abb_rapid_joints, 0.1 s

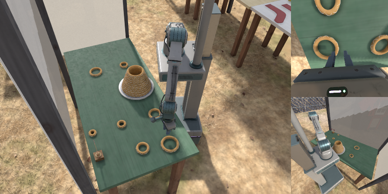R joints -82 56 -2 87 3 37 59, 150 569 71, -1 -1 -100, 34 -94 1, 27. Torso joints 583. Base. Camera 293 1309 1207, -2 -66 -75, -100 3 0
MoveAbsJ [-82.0,56.5,-1.7,86.7,2.8,37.4,58.6], vmax, fine, tool0;
g_MoveTo 27.0;
Set_torso [582.9];
Set_base [0.0,0.0,0.0];

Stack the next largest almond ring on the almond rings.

MoveAbsJ [-82.3,60.1,-1.6,83.9,2.9,36.2,58.9], vmax, fine, tool0;
